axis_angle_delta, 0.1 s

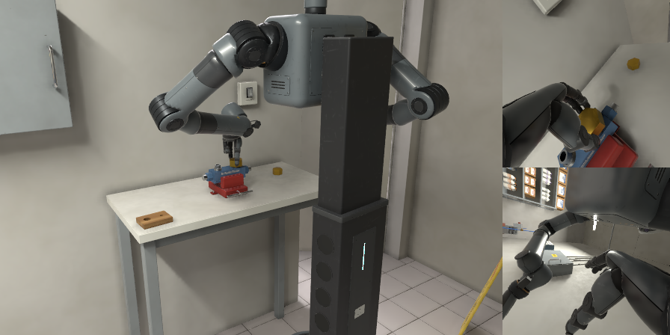R 276 -129 1230, 83 54 -12, -34 67 67, 96, tips 17 -13 122, 29 106 123, 6 107 125, -18 107 121. L 452 7 973, -1 -1 -100, -90 44 1, 53, tips 17 -12 124, 27 -81 125, 6 -82 125, -13 -40 67. Base. Camera -834 924 1420, 76 -59 -29, -62 -79 -1

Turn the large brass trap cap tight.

right position: 0.0 0.0 0.0; rotation: 0.80 -0.23 -0.56 0.1; thumb: 0.0 0.0 0.0
left position: 0.0 -0.1 -0.1; rotation: 0.01 -0.01 1.00 28.5; thumb: 0.0 0.0 0.0; index: 0.0 -0.1 0.0; middle: 0.0 0.0 0.0; ring: 0.0 0.0 -0.1
base: 0.0 0.0 0.0
